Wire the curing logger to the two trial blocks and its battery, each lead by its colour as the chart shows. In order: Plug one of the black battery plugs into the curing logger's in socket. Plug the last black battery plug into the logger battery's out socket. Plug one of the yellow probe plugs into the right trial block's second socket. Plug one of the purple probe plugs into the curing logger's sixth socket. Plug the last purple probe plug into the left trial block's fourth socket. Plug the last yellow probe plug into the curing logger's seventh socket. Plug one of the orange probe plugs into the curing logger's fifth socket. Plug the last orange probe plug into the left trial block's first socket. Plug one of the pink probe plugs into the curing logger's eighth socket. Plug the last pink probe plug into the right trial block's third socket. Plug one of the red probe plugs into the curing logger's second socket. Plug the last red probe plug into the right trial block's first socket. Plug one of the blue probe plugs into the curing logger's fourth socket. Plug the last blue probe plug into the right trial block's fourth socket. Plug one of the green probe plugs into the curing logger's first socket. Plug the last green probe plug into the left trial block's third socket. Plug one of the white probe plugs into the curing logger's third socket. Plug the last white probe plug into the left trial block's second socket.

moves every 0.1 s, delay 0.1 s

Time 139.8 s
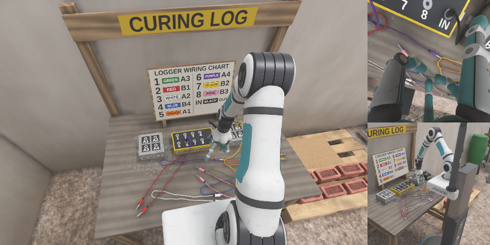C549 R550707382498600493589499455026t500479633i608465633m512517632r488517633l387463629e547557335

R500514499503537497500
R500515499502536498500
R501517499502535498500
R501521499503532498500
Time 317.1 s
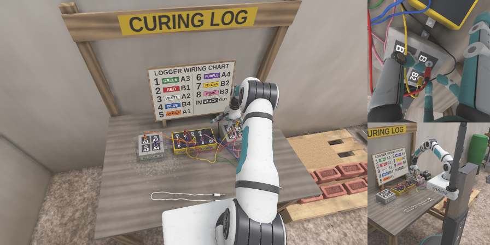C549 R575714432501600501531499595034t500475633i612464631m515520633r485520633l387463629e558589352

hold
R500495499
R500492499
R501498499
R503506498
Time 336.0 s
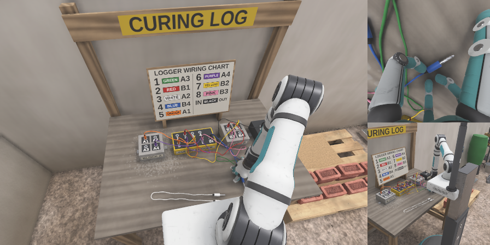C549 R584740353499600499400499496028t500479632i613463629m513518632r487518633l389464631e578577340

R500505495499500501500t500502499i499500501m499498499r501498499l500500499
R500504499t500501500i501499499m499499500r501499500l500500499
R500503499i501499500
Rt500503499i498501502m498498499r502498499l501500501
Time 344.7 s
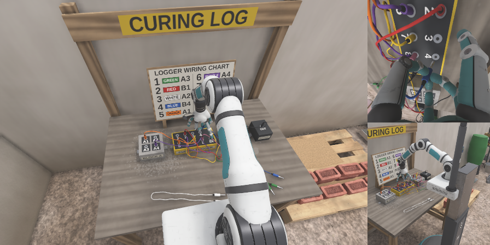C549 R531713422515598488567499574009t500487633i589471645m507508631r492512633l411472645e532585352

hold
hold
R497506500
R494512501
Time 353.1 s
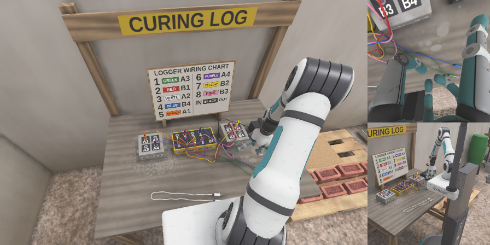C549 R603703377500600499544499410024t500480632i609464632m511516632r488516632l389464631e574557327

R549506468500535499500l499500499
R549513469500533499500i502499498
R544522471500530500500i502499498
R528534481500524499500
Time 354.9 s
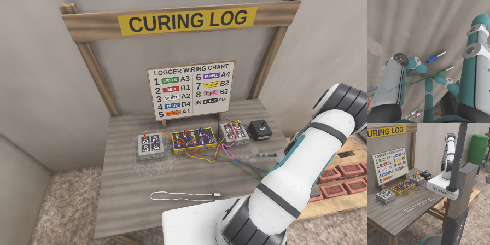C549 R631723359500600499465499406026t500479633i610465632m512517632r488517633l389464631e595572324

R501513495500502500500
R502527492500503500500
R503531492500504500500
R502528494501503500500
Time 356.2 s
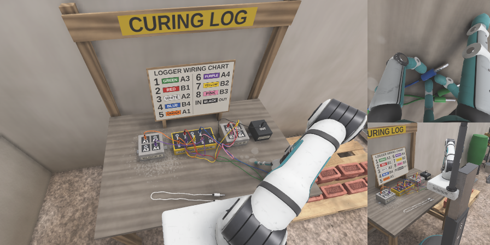C549 R633743356500600499460499408026t500479632i610465632m512517632r488517633l389464631e602587327

hold
Rt500504500m498496500r503496500
Rt500504500m497496500r503496500
Rt500504500r503496500
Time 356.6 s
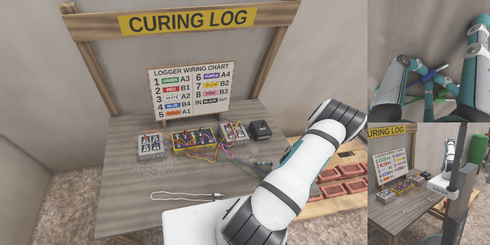C549 R633743356500600499460499408018t500484632i610465632m510514632r490514632l389464631e602587327

Rt500499500m499500500r500499500
Rt500502498i502499498m499498498r501498498l500500499
Rt500504496i499500501m498496496r502496496l503501502
Rt500506495i495501504m497496496r503496496l506502505
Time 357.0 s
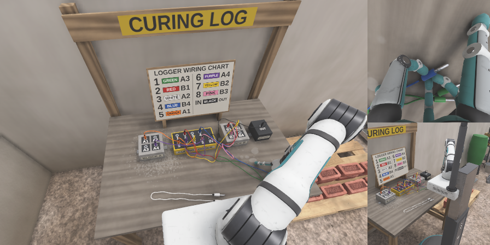C549 R632743356500600499460499408013t500485632i610465632m509512632r492512632l390464632e602587327

Rt500506496i493502505l506502505
Ri492502506r503496497l506502505
Ri494502505m498496498l506502505
Ri494502505r502495497
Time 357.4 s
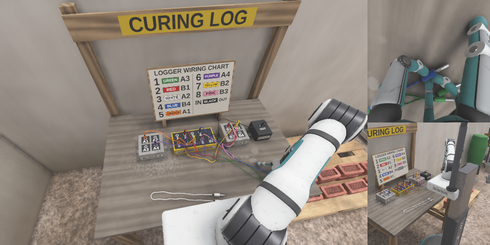C549 R633742356500600500460500408012t500486631i607465634m508512631r492512631l394466635e602587327

hold
R499499498i493502505l506502504
R499489498
R499477498499498500500
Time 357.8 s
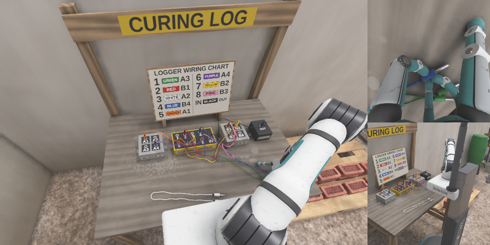C549 R633742356500600500460500408012t500486631i604466637m508511632r492511632l397467637e602587327

R499466499500489500500i495502503l506502503
R499462499500478500500i495502503l506502504
R499465500500470500500i495502503l506502504
R499470501500466500500i495501503l505502503
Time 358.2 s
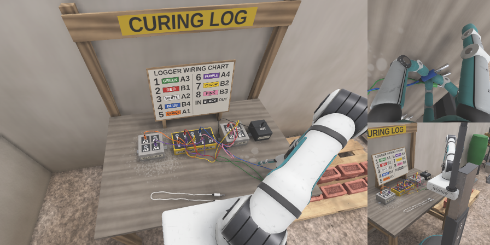C549 R632728356500600500482500402012t500486631i597469641m508511632r492511632l404469642e598576324

R498474503499465500500i496501502l502500501
R498477506499464500500
R497481509500464499500i498501501m497496497r503495497l501500500
R495484512501465498500
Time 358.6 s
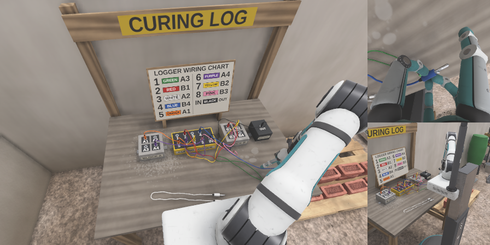C549 R632718357500600499528499404012t500486631i593470644m508511632r492511632l408470644e594568321

R494487514500465496500i498501501
R495490516500465495500l502501501
R495494516499465495500
R494496516499465494500
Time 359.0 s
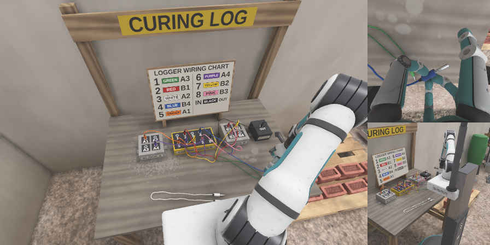C549 R630712365507600501578495437012t500486631i591471645m508511632r492511632l409470645e589565322

R494497517498465494500
R494497517498466493500
R495498516497466493500
R495499516496466492500
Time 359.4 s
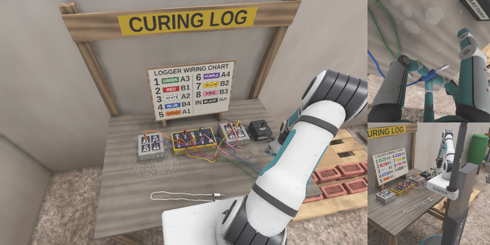C549 R628712373515599504598485485012t500486631i591471645m508511631r492511632l410470645e585564326

R495499516495466492500
R494499516495466492500
R494498516494466491500
R494498516493467491500
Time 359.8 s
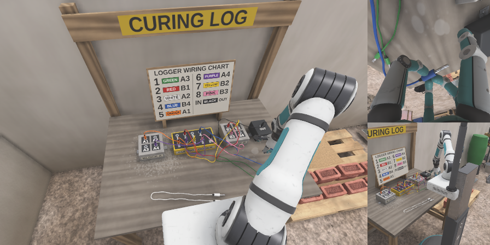C549 R627711380525597506589475537012t500486631i591471645m507511631r492511632l411470645e581565329

R494499517492467491500
R494499517492467490500
R494498518491468490500
R494498519490468489500
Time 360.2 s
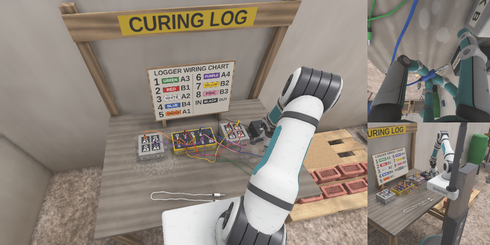C549 R625711387533594509561471574012t500486631i591471645m507511631r492511632l411471646e577567333

R494499520489468489500
R493500521488469489500
R493500524487469489500
R492503526487471489500
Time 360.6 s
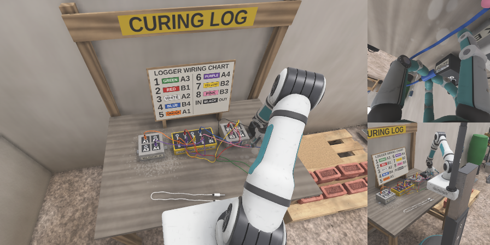C549 R622711398544589512508482598012t500486631i591471645m507511631r492511632l412471646e572570338

R492506529489476490500
R491511530491482493500
R492516526495491496500
R494518518499497499500
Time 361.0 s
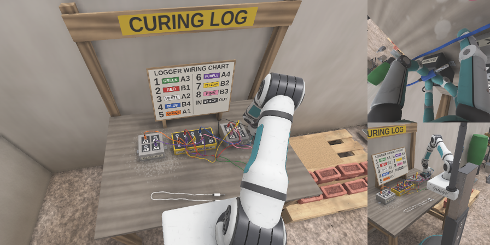C549 R619715411551585514475500597012t500486631i591471645m507511631r492511632l411471646e568578344

R495517509
R496514502
R494507498500500502500
R491498497500500505500
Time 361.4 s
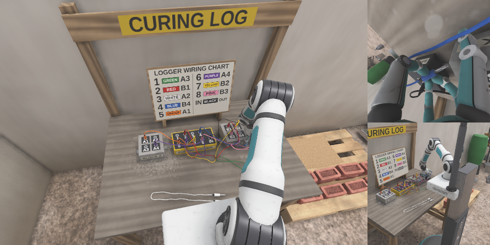C549 R617722414551585514474500597012t500486631i591471645m507511631r492511632l411471646e567586348

R491492496498500509500
R493491496496500512500
R493491497496500514500
R493491497496500516500
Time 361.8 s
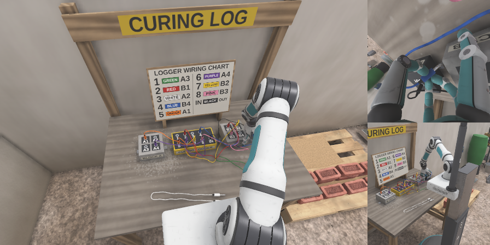C549 R613720413538592510474500597012t500486631i591471645m506512632r492511632l412471646e568583347

R492492497496500516500
R492494497496500516500
R492495497496500513500
R494495498497500510500
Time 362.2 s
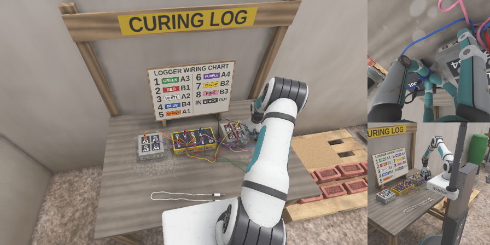C549 R609717412516599505474500597007t500488630i591471645m506508629r492511632l412471646e572581345

R497487499t500503499i498500500m499499500r503497497
R499477499
R499474500501498499500t500498505i523492484m500502504r501500502l476492484
R498485499t500500505m499500504r502499503
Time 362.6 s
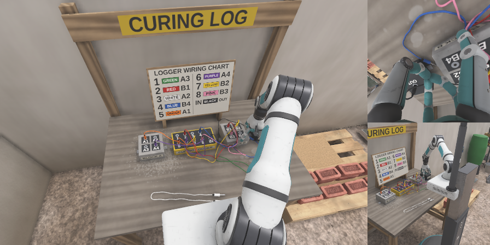C549 R608712412510599503474500597002t500492628i589471645m506506629r493508630l411471645e573579343

R499495499t500501504m498499503r503498502
Rt500504501m497497501r504496501l493498494
R500499499t500504500m495496502r505495501
R500496498499500502500t500500499m498501499r502499498
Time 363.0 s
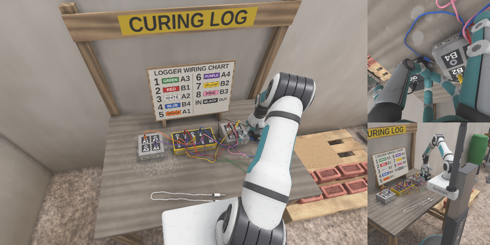C549 R608709413511599504473499596001t500493633i612463630m506506633r494507635l388463630e572576342

R500488499498500507500t500495499m501504498r499503497
R501483499497500510500t500489499m505509498r495509498
R501488499498500507500t500487500m506511499r494510498
Rt500491500
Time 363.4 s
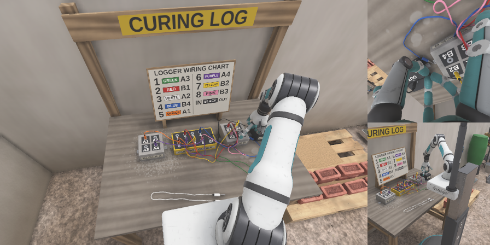C549 R608704412501600501473500596012t500486633i613463629m509511633r491511634l387463629e574576341

R499499499
Rr499502500
R503499495500499500500t500501500m499500500
R514503483500497500500m499499500r501500500
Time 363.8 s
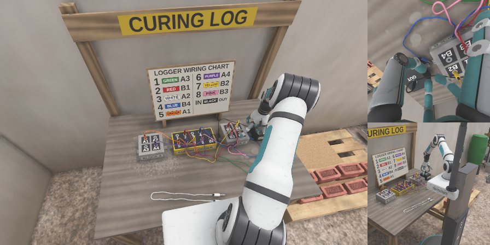C549 R608704412500600500473500596026t500479633i613463629m512517633r488517633l387463629e574576341

R526508471500494500500
R533515464500490500500
R532524463500488500500
R523538472500487500500
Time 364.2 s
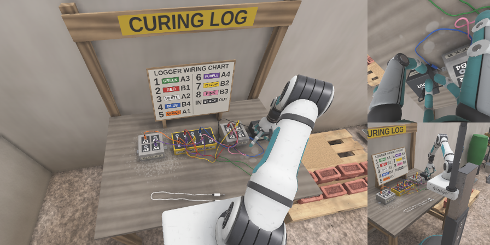C549 R617708402500600500464500593024t500480633i613463629m511516633r488516633l387463629e580575337

R513546483500488500500
R505545491500491499500
R502538494500494499500
R500530495500497499500
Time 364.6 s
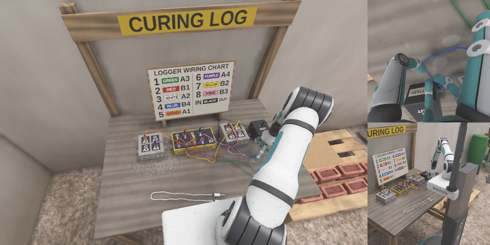C549 R624728393500600500447500585024t500480633i613463629m511516633r488516633l387463629e587586338

R500524496
R500520498
R500517499
R499512499
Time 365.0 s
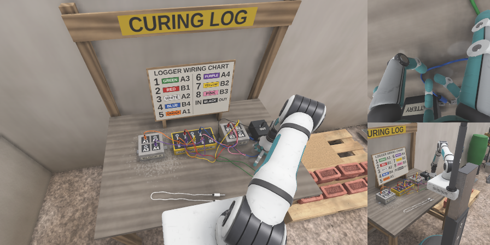C549 R625739392500600500446500584024t500480633i613463629m511516633r488516633l387463629e589595341

R499507499500499500500
R499503499
R499501499t500503500m499498500r501498500
Rt500505500m497496500r503496500
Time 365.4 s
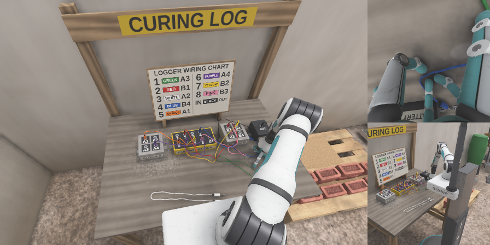C549 R625742392500600500445500584024t500480633i613463629m511516633r488516633l387463629e590599341

Rt500505500
Rt500505500m497496500r503496500
Rt500505500m497496500r503496500
Rt500505500m497496500r503496500
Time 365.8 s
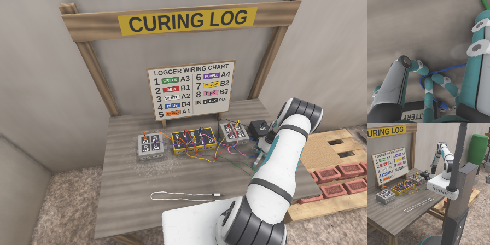C549 R625743393500600500445500584012t500487633i613463629m508511633r492512633l387463629e590599341

Rt500505500m497496500r503496500
Rt500505500m497496500r503496500
Rt500505500m496496500r503496500
Rt500506499m495495501r504495500
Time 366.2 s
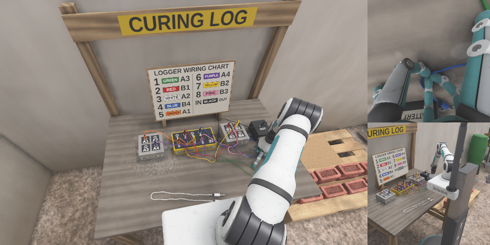C549 R625742393500600500445500584004t500492633i613463629m507508633r493509633l387463629e590599341

Rt500501499m495494501r505494501
Rt500503497m497497497r503497497
Rt500507494i498501502m495496495r504495494l501500501
Rt500511492i494502505m494495493r505494492l505502504
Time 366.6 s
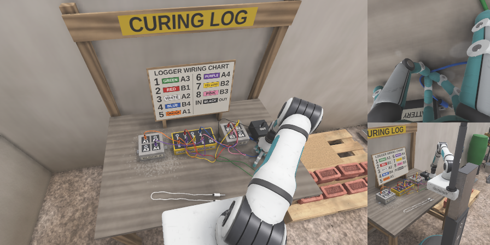C549 R625742393500600500445500584001t500491635i613463629m506505635r494507635l387463629e590598341

Rt500511492m493493493r506493492l507502506
Ri494502505l506502505
Ri494502505m494493494l506502505
Ri494502505l506502505
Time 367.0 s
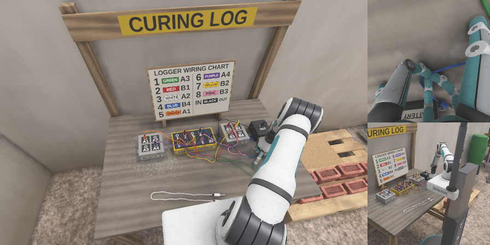C549 R625742393500600500445500584000t500493634i606465635m505506634r494507634l394465635e590598341

Ri494502504l506502505
Ri494502504l506502505
Ri494502504
R499498499i494502504
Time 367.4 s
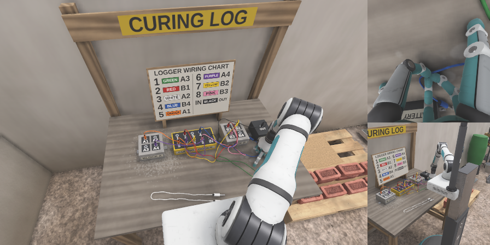C549 R625742393500600500445501584000t500493634i604466636m505506634r494507634l395466637e590598341

R499492498
R500487494i494502504
R500484484i493502504
R499486474i493502504
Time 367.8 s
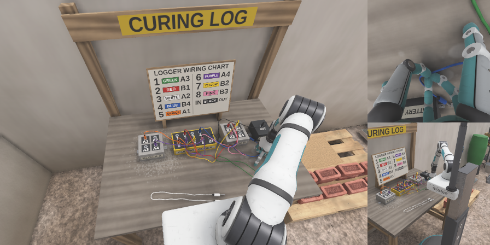C549 R625738391500600500445500584000t500494634i598468640m505506634r494507634l400468640e589595340

R499492465i493502504
R499497459i494502503
R500499457
R500500459
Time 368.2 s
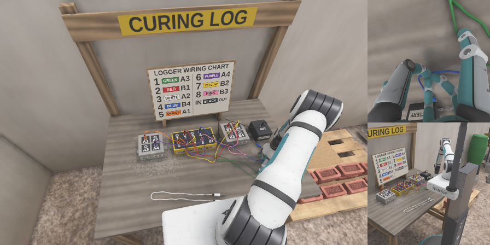C549 R625736378500600500445500584000t500494634i591470644m505506634r494507634l400468640e592586335

R500500464
R499502471
R499507481
R499510488t500508494i501500499m495494495r505494494l499500499
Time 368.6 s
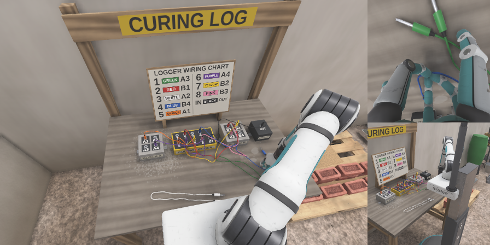C549 R624736363500600500445500584000t500494634i589471645m505506634r494507634l400468640e595582330

R499506495500500500500t500497496i509497495m501502497r500502496l495498496
Rt500484499i518494489m509514500r492513499l490497492
Rt500477501i517494489m511516501r489516500l488496490
Rt500480501i512496491m512517499r490514500
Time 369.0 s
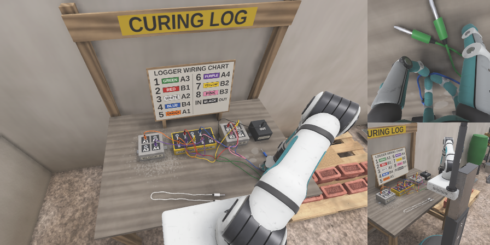C549 R624739360500600500446500584016t500484632i601467639m509512633r490513632l394466635e597583330

Rt500490500i509497493m507510499r494508500l495498495
Rm503504499
Ri504499497
R500498499t500497502m502503503r497504502
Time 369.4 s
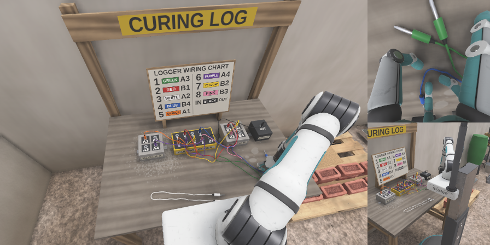C549 R624739360500600500445500584045t500469633i612463630m518524632r482524633l388464629e596583330

R500494499
R499488499r498503502
R499481499t500499500
R498477501500504500500t500499500
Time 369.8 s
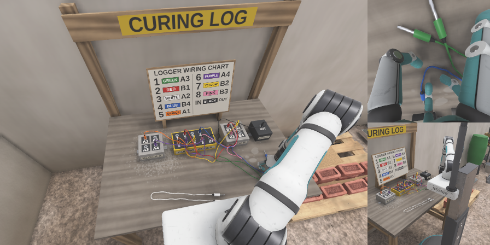C549 R624736360500600500445500584051t500467635i613463629m520527635r480527635l387463629e596581329

R498474506500513500500
R497477511500523500500t500504498m499498498r502498498
R497484514500529500500t500507498m497496498r504495498
R496491514500532500500t500510498m495493498r506492498
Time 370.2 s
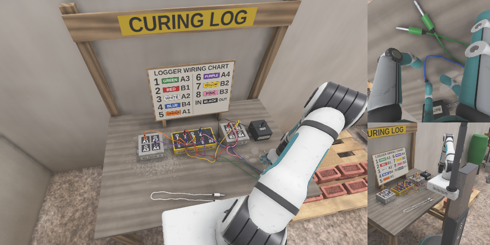C549 R624726364500600500468500595049t500468634i613463629m519526634r481527634l387463629e592574328

R496494514500533500500t500498501m500501500r499500500
R496496514500533500500t500500498i498501501m499499498r501499498l502501502
R497497514501533500500t500495499i499500500m498497499r502498499l499500500
R497497513501533500500t500501500i501500499r503496500
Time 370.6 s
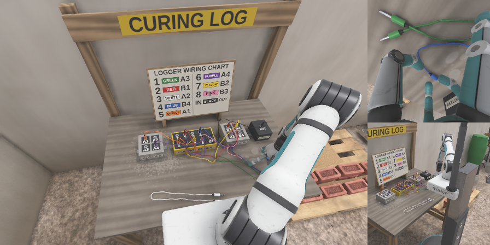C549 R623724370500600500511500599042t500471633i612464630m517524633r483523633l388463629e590574330

R497497513500534500500t500504500m497496500
R496498514500534500500t500502500r502498500
R496497515500533500500t500504500
R496496517501532500500t500501500i499500501r501498499l501500501
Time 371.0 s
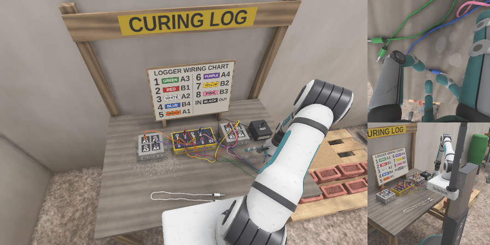C549 R621724377500600499563500578034t500473632i613463629m514519632r486519633l387463629e588575332

R496496521501530500500t500500501r500499500
R495497519500524500500t500502500
R496498511500512500500t500503499i499500501m499498499r501498499
Rt500501500i500500499m500500501r500501500
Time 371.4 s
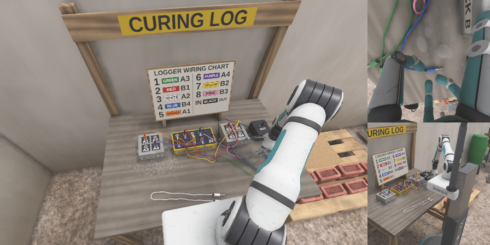C549 R620722385500600499588500548031t500475633i613463629m514519632r486518633l387463629e586577335

Rt500501500r500501500
Ri501500499m500501501
hold
R501499499500501500500m499499499r500499500
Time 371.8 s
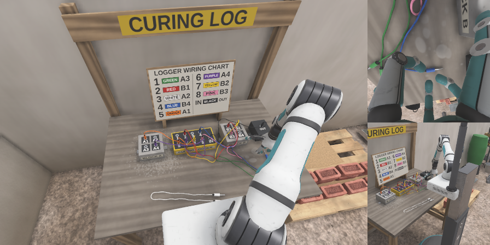C549 R619722385500600500588500547030t500477632i613463629m513519633r487519632l387463629e585578335

R509509499500508500500t500501500i499500501
R519522499500517500500t500503499i497501503m498497498r501498499l501500501
R524529499501522500500t500502500i500500501m500499500r501499500l500500499
R524531499500522499500t500502499m499498499r501498499l501500500
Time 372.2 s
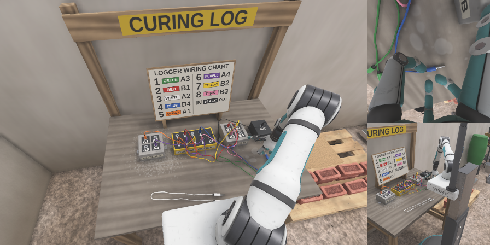C549 R625728386499600501595501532027t500479632i620458621m512517632r487518632l388463630e589582336

R517531499498516499500t500504498i494504507m498497498r503497498l502501502
R509523500499507499500t500500501i499501501m500500501r500500501l498499498
R503515498l497499497
R501508498l496499496
